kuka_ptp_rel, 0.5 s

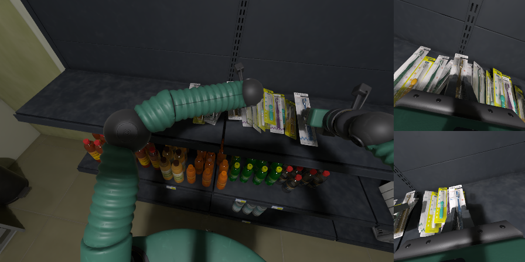R joints 91 45 108 115 103 -41 46, 582 -284 121, 79 0 -62, 0 -100 0, 15. L joints 8 49 70 77 87 -66 78, 686 -41 78, 75 6 -66, 10 -99 3, 15. Torso joints 541. Base. Head 10 51. Camera 109 11 543, 61 12 -78, 18 -98 0

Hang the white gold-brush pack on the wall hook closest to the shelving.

R: PTP_REL {A1 0.01, A2 0.12, A3 -0.13, A4 0.01, A5 -0.06, A6 0.09, A7 -0.07}
R: GRIP(10.1)
L: PTP_REL {A1 29.66, A2 -10.46, A3 14.05, A4 22.34, A5 4.53, A6 9.54, A7 -1.06}
L: GRIP(10.2)
